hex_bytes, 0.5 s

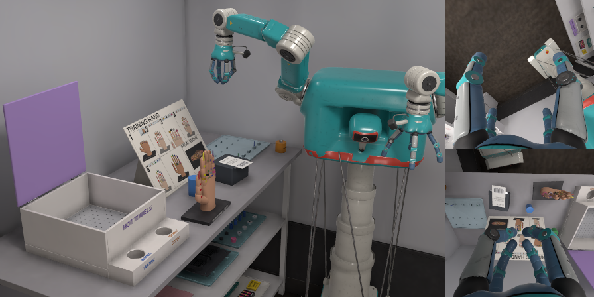R -3 483 1931, -6 100 4, -94 -4 -33, 17, tips 0 -15 123, 15 0 123, 0 15 123, -15 0 123. L 523 573 1433, 0 100 0, -96 0 29, 126, tips 0 73 123, 73 0 123, 0 -73 123, -73 0 123. Base. Camera 921, 0 36 93, 100 0 0

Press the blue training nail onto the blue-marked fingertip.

3E44ABAC580D820812DE7800800800800800800800800800800800800800800800800800800000800800800800800800800800800800800800800800800
